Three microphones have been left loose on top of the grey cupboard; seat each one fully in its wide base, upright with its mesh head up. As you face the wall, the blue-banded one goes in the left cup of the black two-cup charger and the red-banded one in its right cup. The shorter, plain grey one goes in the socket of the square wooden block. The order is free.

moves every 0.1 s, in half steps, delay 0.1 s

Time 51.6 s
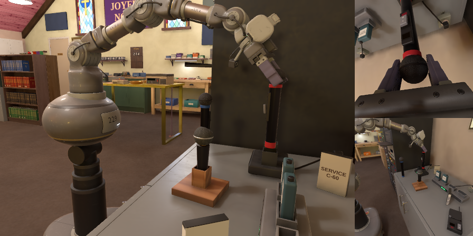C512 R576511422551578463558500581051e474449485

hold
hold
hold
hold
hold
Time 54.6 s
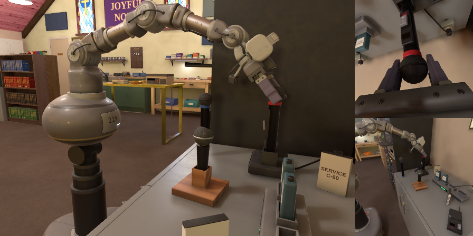C512 R576524421551578463558500581051e476455484

hold
hold
hold
hold
hold
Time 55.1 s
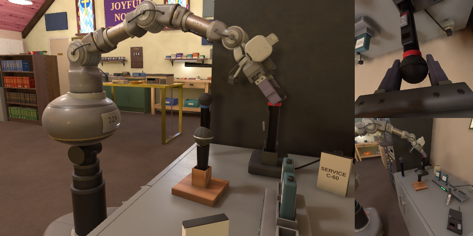C512 R576525421551578463558500581051e476455484

hold
hold
hold
hold
hold
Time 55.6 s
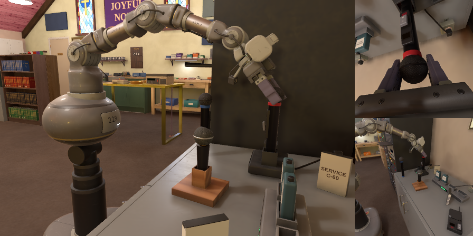C512 R576525421551578463558500581051e476455484

hold
hold
hold
R500504500500500500516
hold
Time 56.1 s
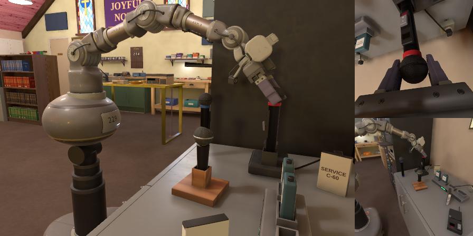C512 R576525421551578463558500581051e476455484

hold
hold
R499496502
R488482508
R476466517
